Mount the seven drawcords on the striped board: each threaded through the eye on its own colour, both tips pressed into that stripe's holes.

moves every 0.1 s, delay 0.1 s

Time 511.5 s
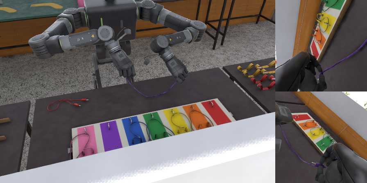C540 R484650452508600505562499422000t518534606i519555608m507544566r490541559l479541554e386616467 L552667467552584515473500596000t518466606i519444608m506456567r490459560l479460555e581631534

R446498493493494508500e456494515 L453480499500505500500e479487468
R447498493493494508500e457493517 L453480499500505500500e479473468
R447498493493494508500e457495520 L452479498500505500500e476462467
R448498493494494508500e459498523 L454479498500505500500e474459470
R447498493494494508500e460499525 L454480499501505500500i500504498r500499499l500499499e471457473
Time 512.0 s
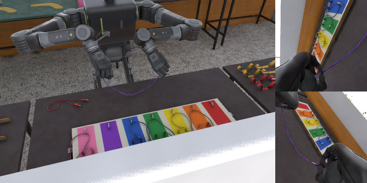C540 R457650447495600492570498429000t518534606i519555608m507544566r490541559l479540554e364614476 L528658466554584510482500598000t518466606i519444608m506456567r490459560l479460555e570618518

R448497493493494508500e461499528 L454480499501505500500e468457476
R449498494493494508500 L456481499500505500500e467459480
R456498495494494507500 L462483499500504501500e471464486
R466499496496496505500 L471487500500503501500e476471491
R479498497497498503500 L482491500e484481495
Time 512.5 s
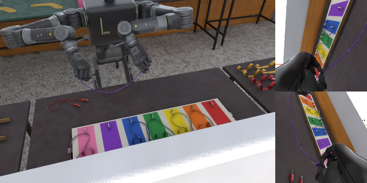C540 R433649443485597481577499436000t518534606i519555608m507544566r490541559l479540554e347614490 L508649464554584506489500599001t518466606i519444608m506456567r490458559l478459554e555599509

R491498499499499502500 Le492490498
hold
R502499501 L501499501
hold
L500498501500501500500
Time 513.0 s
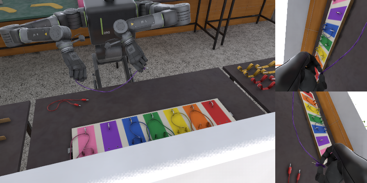C540 R431649442484597480578500437000t518534606i519555608m507544566r490541559l479540554e346614491 L506649464554584506489499599001t518466606i519444608m506456567r490458559l478459554e553597508

hold
hold
B500498500
B503491500
B506480500
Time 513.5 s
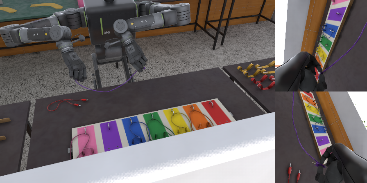C540 R430649442484597480578500437000t518534606i519555608m507544566r490541559l479540554e345614490 L505648464554584506490500600001t518466606i519444608m506456567r490458559l478459554e552597507

B510468499
B513456499
B516448498
B517444499
B517443498
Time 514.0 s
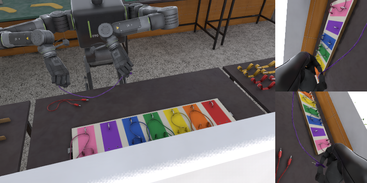C540 R411649430484597480577500436000t518534606i519555608m507544566r490541559l479540554e329614481 L487648452554584506491499600001t518466606i519444608m506456567r490458559l478459554e536597497

B516445499
B514451499
B512458499
B509469499
B506482499
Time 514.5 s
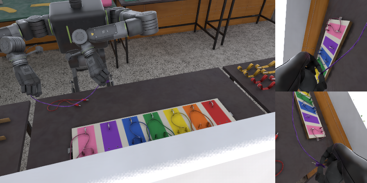C540 R386649415484597480577500436000t518534606i519555608m507544566r490541559l479540554e302614465 L461648436554584506491499600001t518466606i519444608m506456567r490458559l478459554e510597480

hold
hold
hold
hold
hold
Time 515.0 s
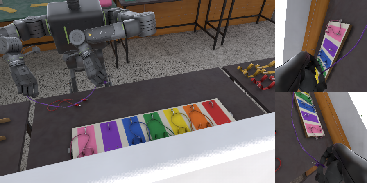C540 R386649415483597480577500436000t518534606i519555608m507544566r490541559l479540554e301614464 L461648436554584505491500600001t518466606i519444608m506456567r490458559l478459554e508597479

hold
hold
hold
hold
hold
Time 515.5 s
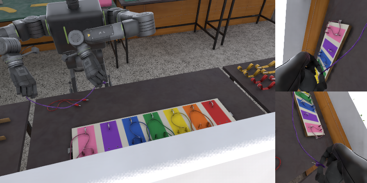C540 R385649414484597480577500436000t518534606i519555608m507544566r490541559l479540554e301614464 L461648436554584505491499600001t518466606i519444608m506456567r490458559l478459554e508597479

hold
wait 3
R502498490496497502500 L502499489500499500500e495491500
R504498477491494504500 L503499475500497500500e490489498
R505499466487491506500 L504499462500495500500e485495494
R505500462485490507500t501503498 L504500456499495500500i501504498e483503491
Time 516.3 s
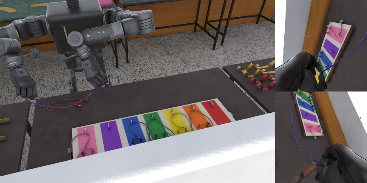C540 R386649410482595474579498439000t518534606i519555608m507544566r490541559l479540554e302614463 L461648431554584506489499599001t518466606i519444608m506456567r490458559l478459554e506594479

R506498460484489508500t501504498i500496498m500500499r500501499l500500499 L505499454499495500500t500497499i501505498m500499499r500500499l500500499e481505490
R506498461483489508500t501505498m500501498r500501498l500501499 L505498454499495500500t500496498i501506497m500499498r500499498e479506490
R506498461483489508500i501495498l500501498 L505498455499495500500t500495498m500499498l500499498e475510488
R505498460483489507500t501506497i501494497m500501498r500501498 L504499454499495500500i501506496m500499498r499499498e473515488
R505498461484489507500m500500498r500501498 L503507456499495500500t500494497m500500498e470519488
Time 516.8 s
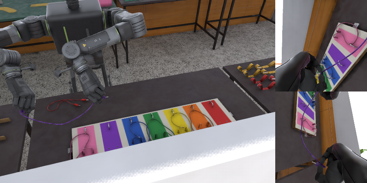C540 R389648388478582447590495456001t519535606i519555608m507545565r490542558l478541552e307616458 L463648408553584512480499598001t518466606i519444608m506455565r490458558l478459553e496596474

R506499461484489507500t501507497i501493496 L502516459499496500500l500500499e466520488
R506499460483489508500l500500499 L499528471498497500500m500500499r500500499e473528490
R508500461483489507500 L496537484e482539492
R515507466485489507500 L494544496e491545495
R523516473487491506500 L493543501e492543498
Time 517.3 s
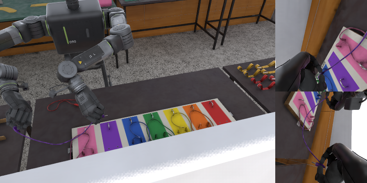C540 R392648367482561423597497475001t519534606i519555608m507545563r490543556l478541551e313618453 L463658390552584515473500596001t517466607i519444608m506455563r490457556l478458551e483609468

R526522487492494503500 L494537503t500495498i501506497e493536500
R524522500496498501500 L496527503500500500500t501497498i501504498
R515514505 L498515503i501503498m500500502r500500501l501500501
R507505504t500505498i500495498 L499505502m500501503r500500502l501501502
Rt500504498i500497498m500500501r500500501l501500501 L500500502t500498499
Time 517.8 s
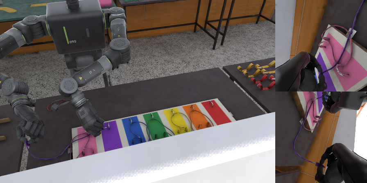C540 R402657360486550415599500483001t519534606i519555608m507545563r490543556l478541551e321625448 L461675391552584515473500596001t518466607i519444608m506455563r490457556l478458551e480624468

Rm500500502r500499502l501500502 Lr500501502
Rm500500503l501499502
Rr500499502l500499502
hold
R502498502 L502498502
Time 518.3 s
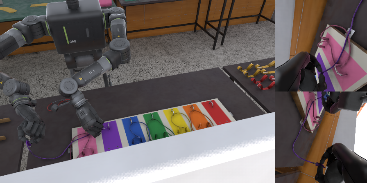C540 R403657360486550415599500483001t519534606i519555608m507545566r490542559l478540553e322625448 L461675391553584515473500596001t518466606i519444608m506456566r490459559l478459553e480624468

hold
L502498501
hold
hold
hold
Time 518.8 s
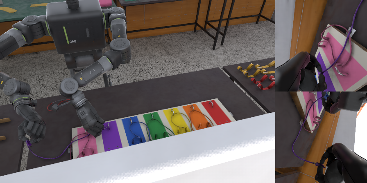C540 R403657360486550415599500483001t519534606i519555608m507545566r490542559l478540553e322625448 L461675391553584515473500596001t518466606i519444608m506456566r490459559l478459553e480624468

hold
hold
hold
L499505511
L498510519
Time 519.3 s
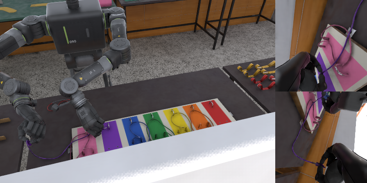C540 R403657360486550415599500483001t519534606i519555608m507545566r490542559l478540553e322625448 L461675391553584515473500596001t518466606i519444608m506456566r490459559l478459553e481624468

R501499501 L502511521
L508508516
L513505511
L515502508
L515501507
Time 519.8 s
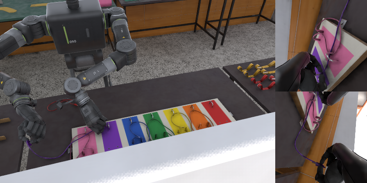C540 R403657360486550415599500483001t519534606i519555608m507545566r490542559l478540553e322625448 L463680398553584514474500596001t518466606i519444608m506456566r490459559l478459553e488627470

L512501507
L508502505
L504502503i500502499m500500501l500500501
Lt500499500i500501500l500500501
Lt500501500i500499500m500500499l500500499
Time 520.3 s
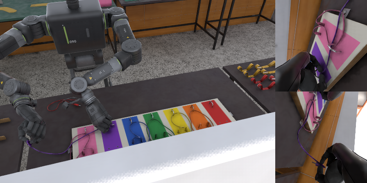C540 R403657360486550415599500483001t519534606i519555608m507545566r490542559l478540553e322625448 L468681400552584514473500596001t518466606i519444608m506456566r490459559l478459553e493627471

Lt500502500i500499500m500500499l500500499
Lt500503500i500498500
Lt500503500i500497500
Lt500506500i499492500m500500502r500500501l501500501
Lt500504500i499491500m500500505r500501503l500500502
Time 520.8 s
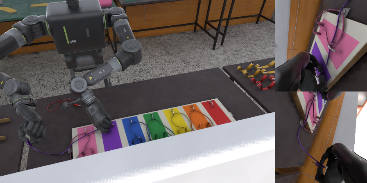C540 R403657360486550415599500483001t519534606i519555608m507545566r490542559l478540553e322625448 L468681401552584515473500596004t518468606i519443607m506456565r490459559l478459553e493628471

Li498491501m500500506r500501505
Lm500500506r500501505
L501497501t500499501i499498501m500500504r500500504l501502505
L500487501t500498500i500502500
R502498502 L500476501499500501500t500497499i501503499m500500498r500499498l501500501
